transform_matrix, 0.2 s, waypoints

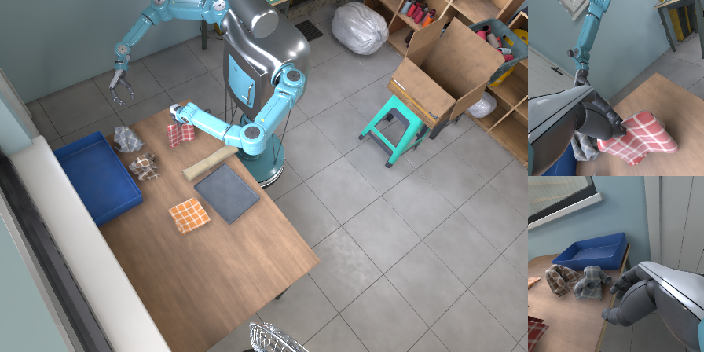R 587 -258 101, -11 82 -56, 98 0 -20, 30, tips 15 24 125, 21 69 125, 4 70 125. L 466 -12 127, 1 -5 -100, -7 100 -5, 0, tips 14 -37 126, 16 -53 126, 5 -52 126. Base. Camera 932 908 1505, -39 -31 -87, -78 61 13
right matrix: 0.171 0.979 -0.113 0.587 0.570 -0.005 0.822 -0.258 0.804 -0.205 -0.558 0.101; gripper: 0.030; thumb: 0.015 0.024 0.125; index: 0.021 0.069 0.125; middle: 0.004 0.070 0.125
left matrix: -0.998 -0.066 0.005 0.466 -0.066 0.996 -0.054 -0.012 -0.002 -0.055 -0.999 0.127; gripper: 0.000; thumb: 0.014 -0.037 0.126; index: 0.016 -0.053 0.126; middle: 0.005 -0.052 0.126
base: 0.000 0.000 0.000

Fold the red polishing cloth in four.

right matrix: 0.171 0.979 -0.113 0.587 0.570 -0.005 0.821 -0.258 0.803 -0.205 -0.559 0.101; index: 0.021 0.070 0.125
left matrix: -0.982 -0.187 0.019 0.472 -0.188 0.979 -0.080 0.004 -0.004 -0.082 -0.997 0.139; thumb: 0.017 -0.064 0.115; index: 0.019 -0.036 0.119; middle: 0.005 -0.043 0.121
